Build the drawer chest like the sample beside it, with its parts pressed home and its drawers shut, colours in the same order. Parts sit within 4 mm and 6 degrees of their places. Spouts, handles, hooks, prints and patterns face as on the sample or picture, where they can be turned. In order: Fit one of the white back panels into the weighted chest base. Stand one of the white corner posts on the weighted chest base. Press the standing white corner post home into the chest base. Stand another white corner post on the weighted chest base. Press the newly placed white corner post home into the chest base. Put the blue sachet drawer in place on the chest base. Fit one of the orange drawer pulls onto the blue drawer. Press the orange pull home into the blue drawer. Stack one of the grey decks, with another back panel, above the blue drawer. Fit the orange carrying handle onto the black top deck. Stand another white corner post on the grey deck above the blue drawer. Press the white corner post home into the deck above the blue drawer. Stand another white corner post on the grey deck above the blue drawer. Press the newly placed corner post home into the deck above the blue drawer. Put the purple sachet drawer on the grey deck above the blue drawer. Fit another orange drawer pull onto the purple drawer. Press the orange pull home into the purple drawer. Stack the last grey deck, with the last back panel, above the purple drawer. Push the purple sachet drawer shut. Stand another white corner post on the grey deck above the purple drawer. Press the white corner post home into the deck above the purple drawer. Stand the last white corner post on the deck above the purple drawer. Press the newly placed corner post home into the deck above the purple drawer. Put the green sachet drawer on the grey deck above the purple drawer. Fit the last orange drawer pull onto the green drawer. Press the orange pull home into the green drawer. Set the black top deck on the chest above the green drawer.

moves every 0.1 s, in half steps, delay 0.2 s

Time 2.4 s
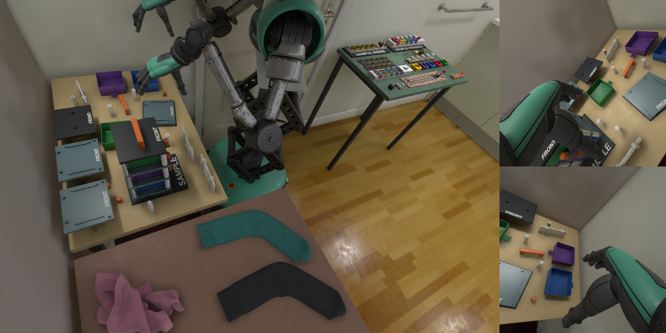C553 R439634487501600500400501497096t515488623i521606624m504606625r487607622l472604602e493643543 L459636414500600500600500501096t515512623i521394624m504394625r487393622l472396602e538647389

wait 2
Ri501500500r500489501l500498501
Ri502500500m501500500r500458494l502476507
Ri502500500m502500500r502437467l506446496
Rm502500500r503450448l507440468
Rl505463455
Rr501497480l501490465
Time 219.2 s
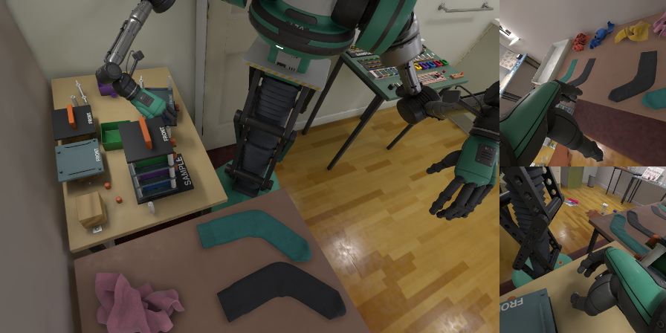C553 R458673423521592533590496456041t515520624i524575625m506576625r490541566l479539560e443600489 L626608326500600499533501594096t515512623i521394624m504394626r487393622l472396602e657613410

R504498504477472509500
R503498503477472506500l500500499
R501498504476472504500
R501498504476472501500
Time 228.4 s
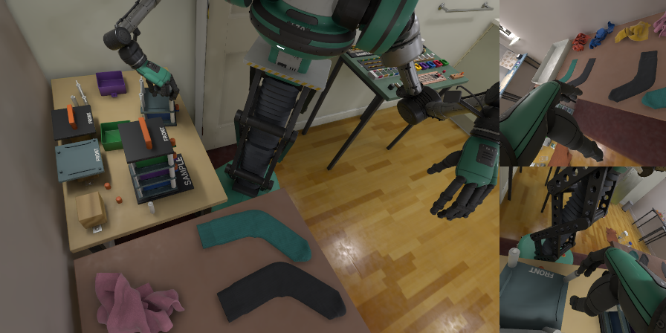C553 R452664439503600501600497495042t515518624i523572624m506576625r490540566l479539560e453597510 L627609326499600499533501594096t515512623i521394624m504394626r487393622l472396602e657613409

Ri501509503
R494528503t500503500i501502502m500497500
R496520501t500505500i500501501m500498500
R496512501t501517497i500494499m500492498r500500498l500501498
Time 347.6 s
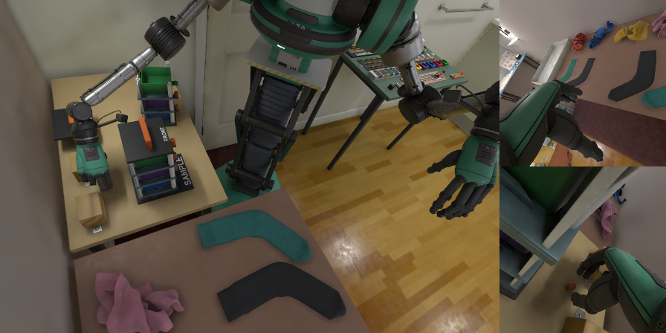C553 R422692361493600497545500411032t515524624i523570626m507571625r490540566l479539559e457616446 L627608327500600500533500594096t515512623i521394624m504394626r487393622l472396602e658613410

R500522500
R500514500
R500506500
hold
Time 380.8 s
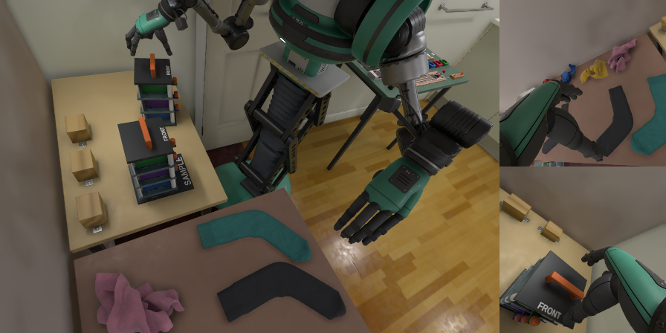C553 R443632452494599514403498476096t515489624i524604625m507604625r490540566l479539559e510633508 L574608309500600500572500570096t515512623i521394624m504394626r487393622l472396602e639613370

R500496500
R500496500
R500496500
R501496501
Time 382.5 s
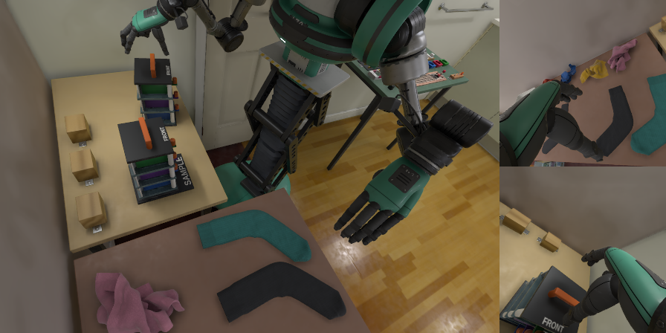C553 R442625439487598512404490475096t515490624i524604625m507604625r490540566l479539559e501633497 L574608309500600500572500570096t515512623i521394624m504394626r487393622l472396602e639613370

R496470431497498511500
R497476443499498510500
R497482458497498508500
R499490476
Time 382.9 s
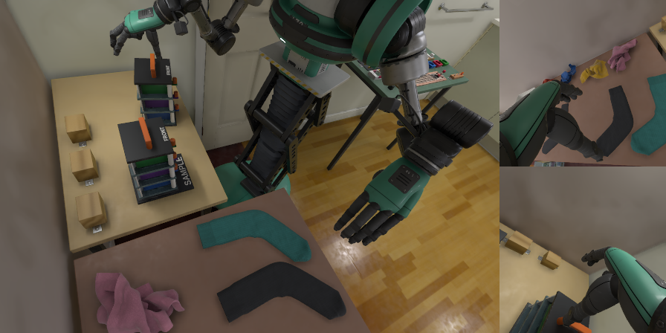C553 R441618424478597510405481474096t515490624i524604625m507604625r490540566l479539559e495630486 L574608309500600500572500570096t515512623i521394624m504394626r487393622l472396602e639613370

hold
R500498500
hold
hold
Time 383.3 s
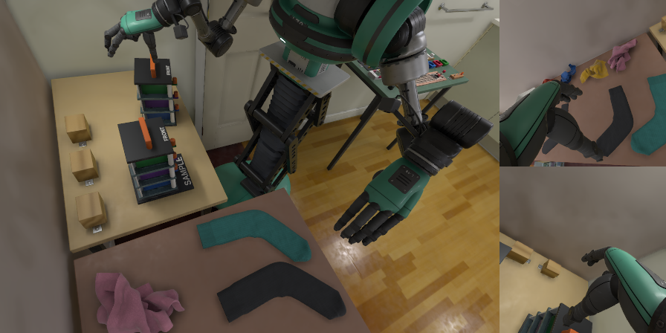C553 R441616419475596509406478474096t515490624i524604625m507604625r490540566l479539559e494629484 L574608309500600500572500569096t515512623i521394624m504394626r487393622l472396602e639613370

hold
hold
hold
hold
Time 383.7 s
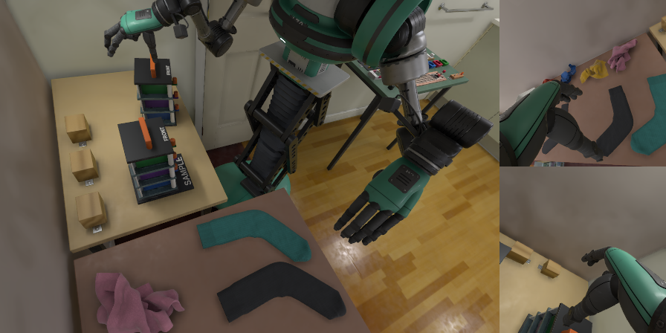C553 R441616419475596509406478474096t515490624i524604625m507604625r490540566l479539559e494629484 L574608309500600500572500570096t515512623i521394624m504394626r487393622l472396602e639613370

hold
hold
hold
hold
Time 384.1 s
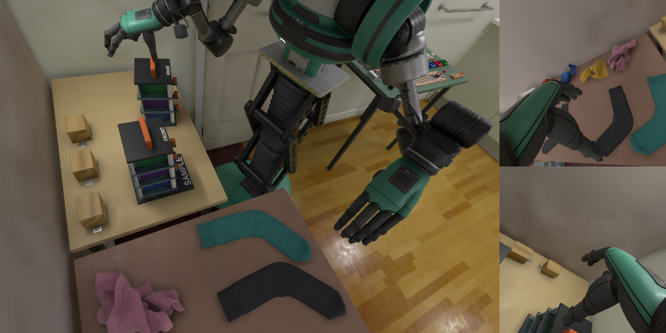C553 R441616419475596509406478474096t515490624i524604625m507604625r490540566l479539559e494629484 L574608309500600500572500570096t515512623i521394624m504394626r487393622l472396602e639613370

done
